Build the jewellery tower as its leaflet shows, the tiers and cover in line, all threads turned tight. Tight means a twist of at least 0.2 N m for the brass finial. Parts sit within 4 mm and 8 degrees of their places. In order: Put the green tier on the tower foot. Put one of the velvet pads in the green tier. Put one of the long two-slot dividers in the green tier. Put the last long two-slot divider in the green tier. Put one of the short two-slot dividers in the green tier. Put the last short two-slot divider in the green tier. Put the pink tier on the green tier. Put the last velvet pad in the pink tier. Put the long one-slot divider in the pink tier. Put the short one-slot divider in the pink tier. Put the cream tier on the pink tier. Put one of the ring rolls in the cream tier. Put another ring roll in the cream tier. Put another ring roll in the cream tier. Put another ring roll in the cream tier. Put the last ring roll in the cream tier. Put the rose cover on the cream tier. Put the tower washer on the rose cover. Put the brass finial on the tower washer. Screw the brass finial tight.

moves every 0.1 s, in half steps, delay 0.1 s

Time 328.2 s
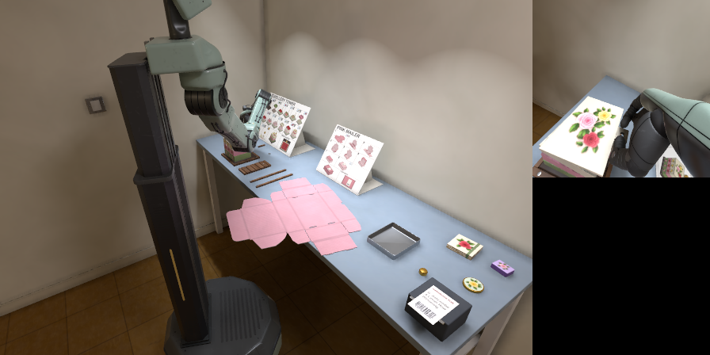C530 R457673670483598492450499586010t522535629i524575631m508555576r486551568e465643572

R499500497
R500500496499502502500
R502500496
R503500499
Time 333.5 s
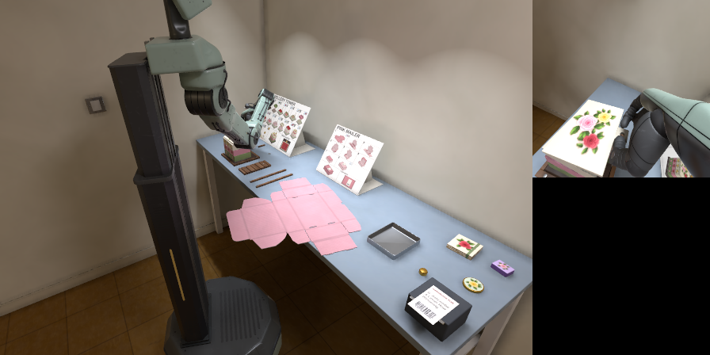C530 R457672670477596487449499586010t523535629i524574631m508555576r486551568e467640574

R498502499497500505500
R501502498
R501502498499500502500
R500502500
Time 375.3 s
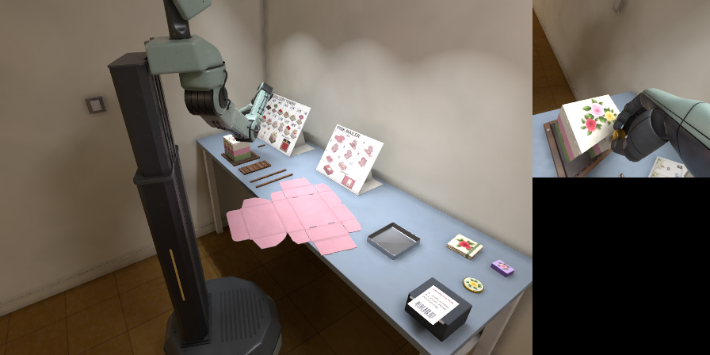C530 R458668670497600502412497547015t519538649i530572650m508573650r486551568e467634579

R501510498t502515496
R500506500
R500502500
hold
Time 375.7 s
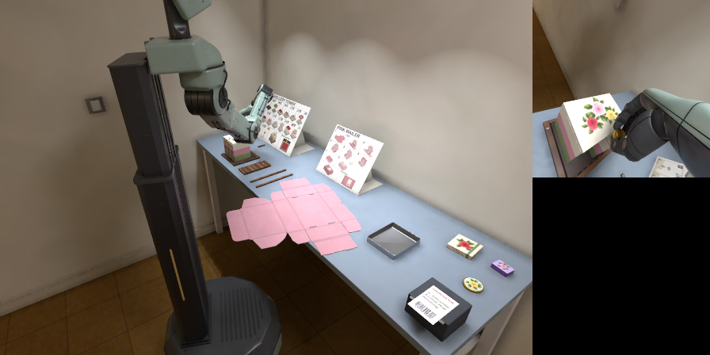C530 R458670670498600503412496547015t520538649i530572650m508572650r486551568e467636578

hold
hold
R500504500501500498500
R498508499504500497500
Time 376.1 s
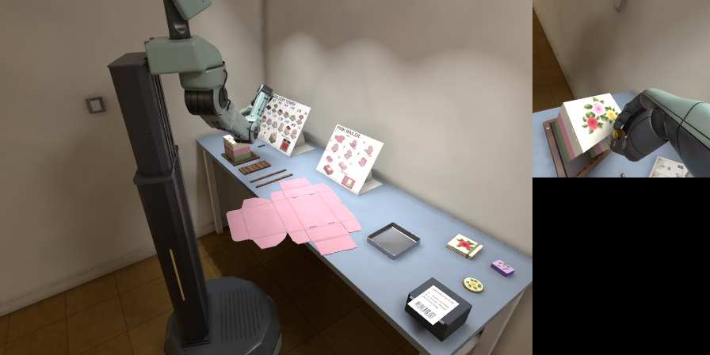C530 R458670670498600503412497547015t520538649i530572650m508572650r486551568e467636578

R498506499504506497500
R500500500501516498500t499515495i499492497
R500502500500540500500
R498502499500564500500
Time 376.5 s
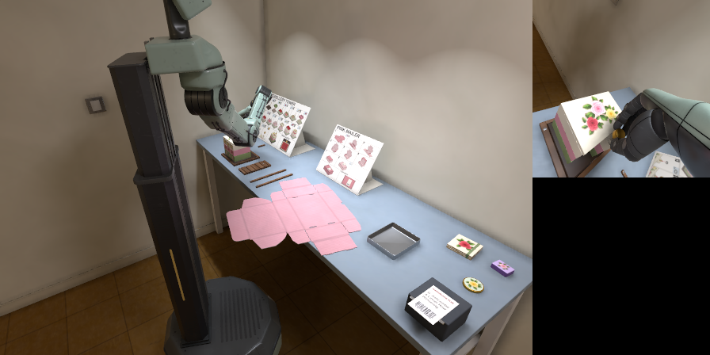C530 R458671669500600504420497560015t520538649i531572650m508572650r486551568e465641574

R498500499500576500500
R498502499500578500500
R497502501501578498500
R497500501501578498500
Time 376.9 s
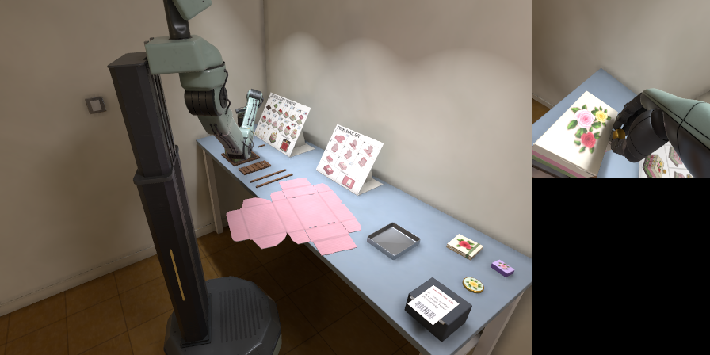C530 R458671669502600504460497591015t519538648i531572649m508572650r486551568e460650566

R497500501501578498500
R497500501499578497500
R497500501498578499500
R499500502500576500500
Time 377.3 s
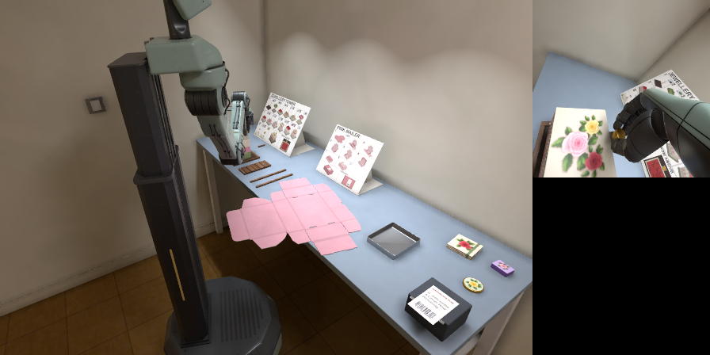C530 R457671670503600501525498597015t519538648i531572649m508572650r486551568e449654562

R499500502501578498500
R499500502499580497500
R499500502499582497500
R499500502499582497500t502516496
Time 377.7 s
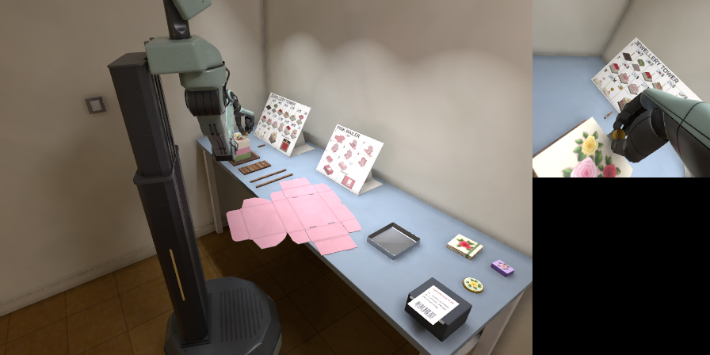C530 R457671670503600500570498571015t519537648i531572649m508572650r486551568e443651566

R499500502498580499500
R499500502498574499500
R499500502498564499500
R499500502498556499500
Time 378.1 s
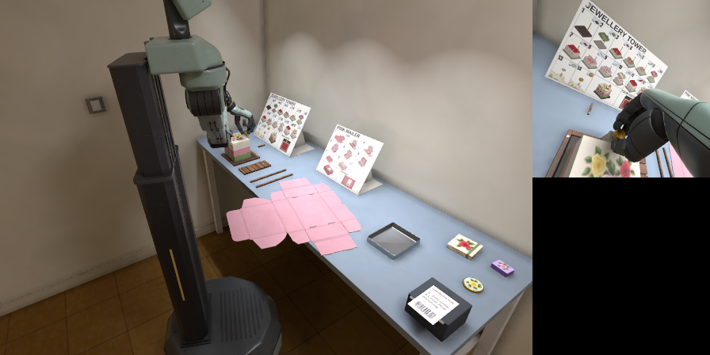C530 R458671670503600498598498521015t519538649i531572649m508572650r486551568e437639577

R499500502498552499500t501513497i499494498m500493497
R499500502498540499500t500505499i499498499m500497499
R499500502498522499500t500499500i500501500m499500500
R498500499500504500500m500501500
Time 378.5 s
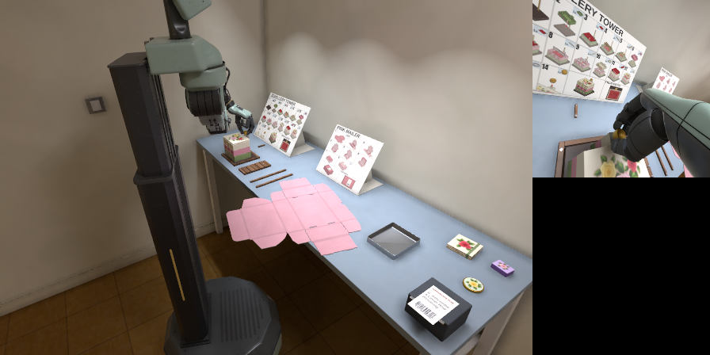C530 R458671670502600496599497487017t518537649i531572649m508573650r486551568e435626587

R498500499499490502500t501499500i500501500
R498500499499470502500t501499500m501501500
R498500499500452500500t500497500i500502500m500502500
R498500499500444500500t500495500i500507500m500507499r500499503
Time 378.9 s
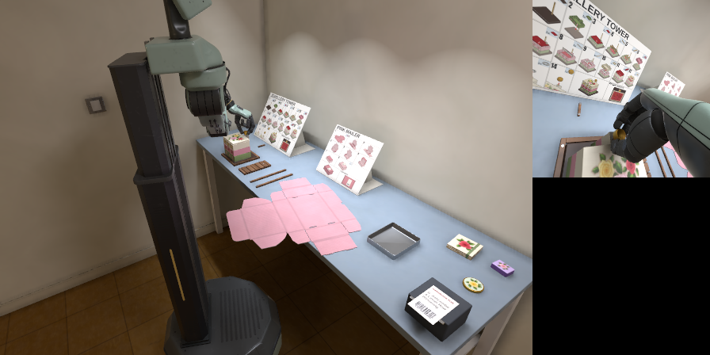C530 R457671670502600496600498502020t519535649i531574650m508575651r486551568e435629585

R498500499500438500500t500496500m500507499r500499506
R501500498500428500500r500499506
R502502496500420500500t501500500m500501500r500499507
R502500496502420501500m500499500r500499505
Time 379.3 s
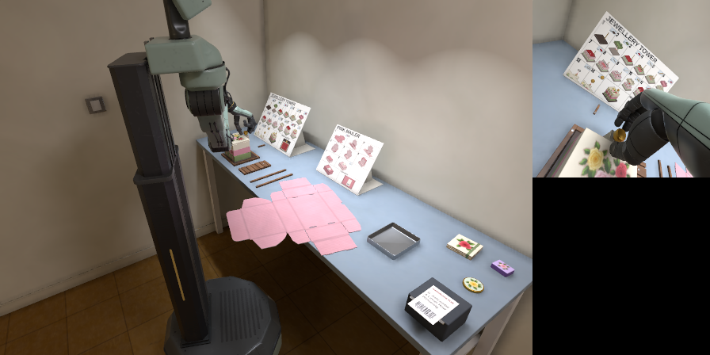C530 R457671670504600497586498551031t519531649i531581650m508582650r487550574e438643574

R500500496502422501500r500498505
R501500498502424501500
R501500498501424503500
R503500499501424503500
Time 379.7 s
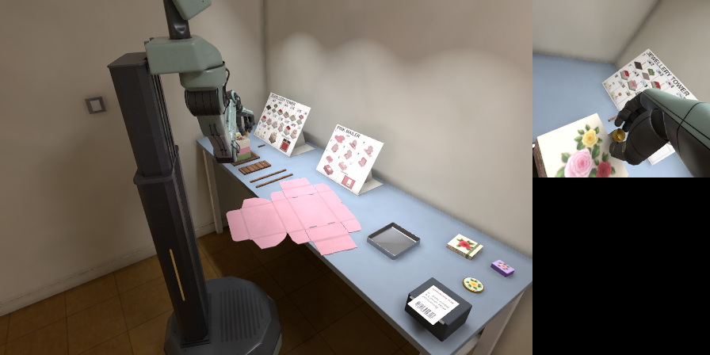C530 R457671670505600500542498591031t520531649i531581650m508581650r487548580e445653564

R503502499501426503500
R503502499499426502500
R503500499499424502500
R503500499501424503500
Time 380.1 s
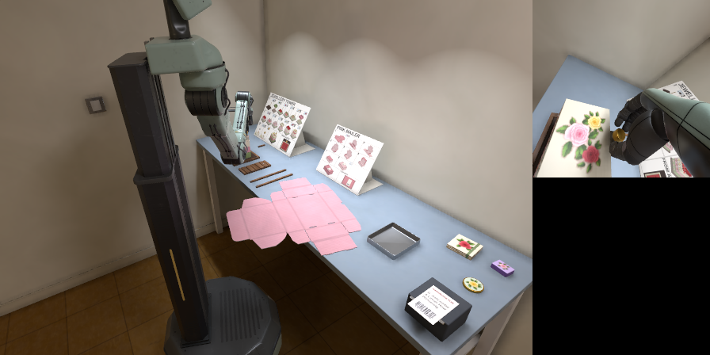C530 R458671670505600503485498599031t520531649i531581650m508581650r487548580e453654562

R503500499498422504500
R503500499498422504500
R504498502498424504500
R502498501499424502500
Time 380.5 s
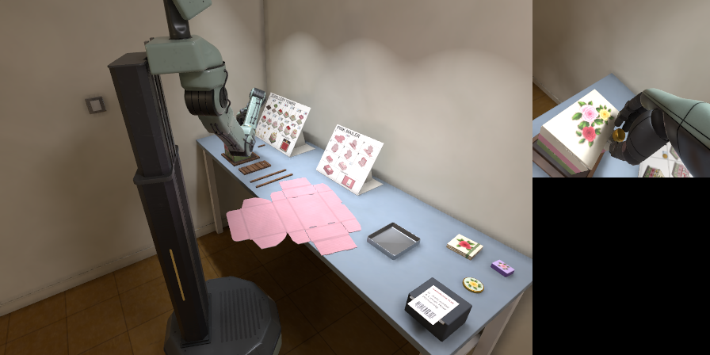C530 R458671669502600505433498574030t520531649i531581650m508581650r487548580e461647569

R503498499499432502500
R503498499498444504500
R503498499499450502500
R502498501498452499500
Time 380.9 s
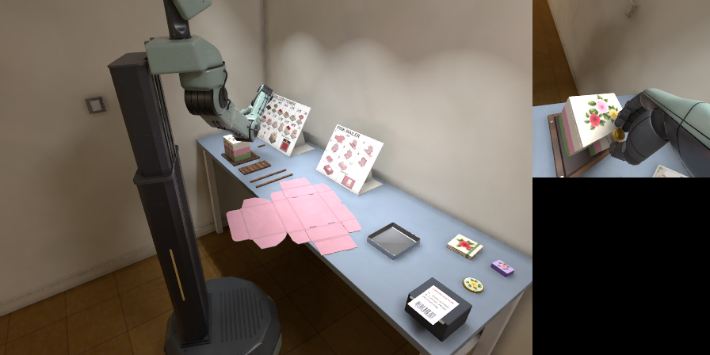C530 R458671670498600505406497533030t520531649i531581650m508581650r487548580e467634579

R500498500498460499500t500501500i500501500
R500498500499474502500t500505499i500499500m500498500r500501499
R501500498500486500500t500501500i500500501m500499500r500501500
R501498498500494500500t500502500i500500501
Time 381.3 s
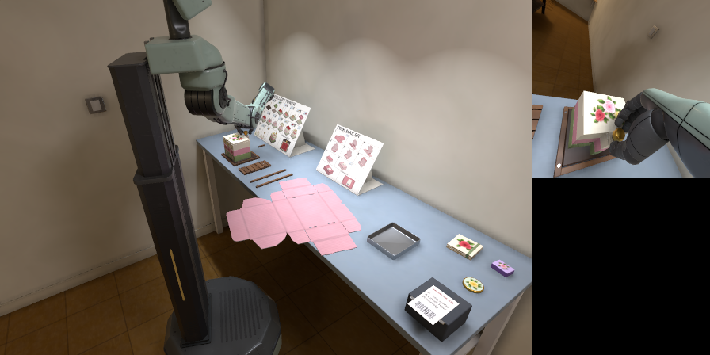C530 R458671670497600504400497508028t520534649i531581650m508580650r487548579e469621587

Rt500498500i500499500r500500501
hold
hold
hold
R499500502495500496500
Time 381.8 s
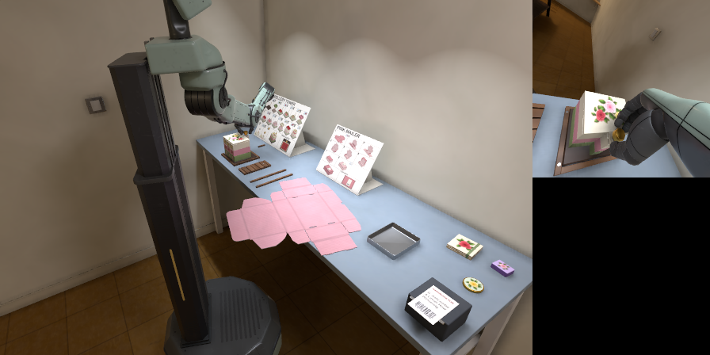C530 R458671670497600504400497506028t520532648i531580650m508580650r487549580e469620588

R498498504492500494500t500501500i500498500m500499500
Rt500504500i500495500m500495500
hold
Rt500504500i500495500m500495500
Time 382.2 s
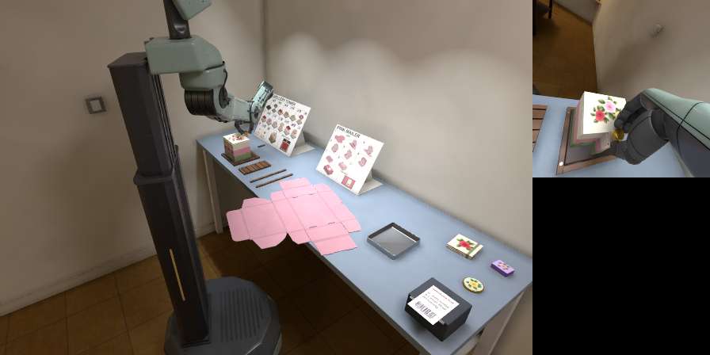C530 R458671670500600500400500506023t520534648i531577650m508577650r487549580e468616590

Rt500504500m500496500
Rt500502499i499498499m500500499r500500499
Rt501505499i499497499m500499499r500500496
Rt501506498
Ri499496499m500497499r500500496
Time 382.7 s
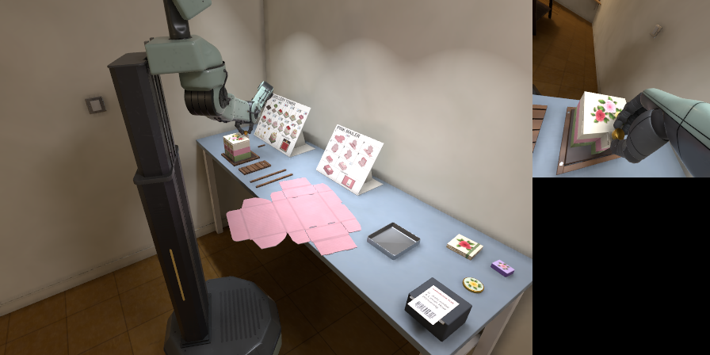C530 R458671670500600500400500506019t520536648i531575650m508574649r487549579e468616590

R499500497500506500500t500506499r500500497
R498500499500514500500i499495499r500500497
R500498500500528500500t501506499r500500497
R500500500500542500500i500497499r500501497
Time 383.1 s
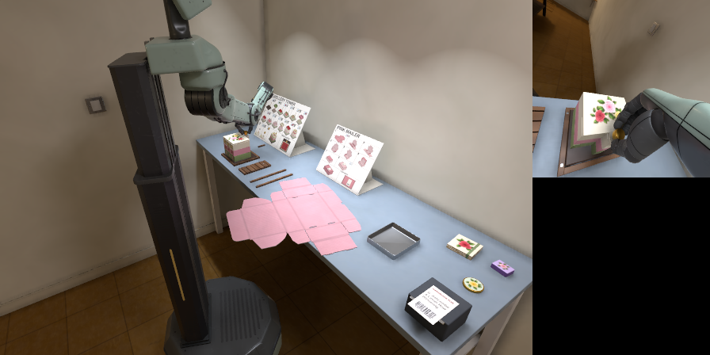C530 R458671670500600500401500514018t519537649i530574650m508574649r487549573e468622587

R500500500500548500500i500496499r500501497
R499500497500552500500t502508498r500501497
R498500499500560500500t502509498i499495499m500497499r500501497
R498500499500568500500
